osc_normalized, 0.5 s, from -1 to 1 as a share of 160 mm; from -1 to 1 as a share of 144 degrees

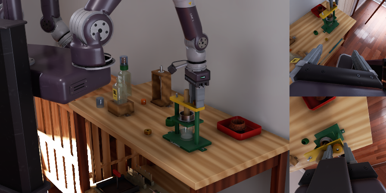R 420 -346 179, 2 -1 -100, -58 -81 -1, 38. L 281 8 285, 17 -66 -73, -98 -18 -7, 94. Base. Camera -990 -1099 813, 77 53 -36, 56 -83 -3

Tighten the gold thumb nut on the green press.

[0.001, -0.002, -0.002, -0.012, 0.002, 0.416, 0.19, 0.000, 0.000, 0.000, 0.000, 0.000, 0.000, -1.00, 0.000, 0.000, 0.000]
